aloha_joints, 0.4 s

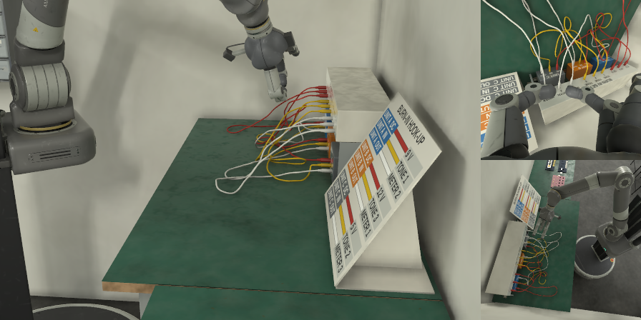R joints 83 21 55 105 -1 51 -106, 590 -245 243, 49 20 -85, 49 75 46, 16, tips 0 -20 157, 30 125 157, 0 18 160, -30 124 157. Torso joints 676. Base. Camera -120 -1391 560, 43 83 -35, 89 -46 0
[1.441, 0.368, 0.957, 1.824, -0.024, 0.898, -1.851, 0.10, 0.000, -0.020, 0.157, 0.030, 0.125, 0.157, 0.000, 0.018, 0.160, -0.030, 0.124, 0.157, 0.676, 0.000, 0.000, 0.000]

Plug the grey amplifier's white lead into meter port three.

[1.441, 0.368, 0.957, 1.824, -0.023, 0.898, -1.851, 0.26, 0.000, -0.032, 0.157, 0.030, 0.125, 0.156, 0.000, 0.030, 0.160, -0.030, 0.124, 0.157, 0.676, 0.000, 0.000, 0.000]
